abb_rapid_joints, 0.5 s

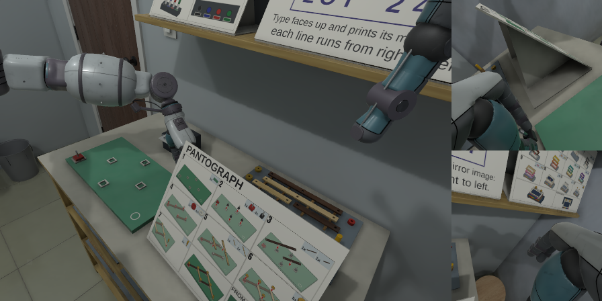R joints 149 38 -81 117 -91 115 -78, 590 -99 522, 0 -1 -100, 87 -50 0, 119, tips 21 -14 152, 30 130 154, 6 130 155. L joints 106 82 -89 101 122 -66 -74, 591 453 94, 0 0 -100, -14 99 0, 5, tips 21 -39 153, 24 -73 155, 9 -56 79. Torso joints 434. Base. Camera 334 -136 609, 48 66 -58, 83 -56 6
T_ROB_R: MoveAbsJ [149.1,38.2,-81.5,116.6,-91.4,114.8,-78.0], vmax, fine, tool0;
T_ROB_R: g_MoveTo 119.0;
T_ROB_R: Set_thumb [21.3,-13.6,151.9];
T_ROB_R: Set_index [29.9,129.6,153.6];
T_ROB_R: Set_middle [5.8,130.3,154.5];
T_ROB_L: MoveAbsJ [105.7,81.9,-88.8,100.8,122.2,-65.6,-73.7], vmax, fine, tool0;
T_ROB_L: g_MoveTo 4.6;
T_ROB_L: Set_thumb [21.1,-39.2,152.9];
T_ROB_L: Set_index [24.0,-72.7,155.0];
T_ROB_L: Set_middle [8.8,-55.7,78.7];
Set_torso [434.4];
Set_base [0.0,0.0,0.0];

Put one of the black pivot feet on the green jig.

T_ROB_R: Set_thumb [21.2,-13.5,151.9];
T_ROB_L: MoveAbsJ [100.5,91.8,-87.6,96.3,127.3,-70.3,-87.8], vmax, fine, tool0;
T_ROB_L: g_MoveTo 0.0;
T_ROB_L: Set_thumb [23.7,-49.1,150.8];
T_ROB_L: Set_index [25.3,-63.1,152.1];
T_ROB_L: Set_middle [8.8,-56.0,78.2];
Set_base [0.0,-0.1,0.0];
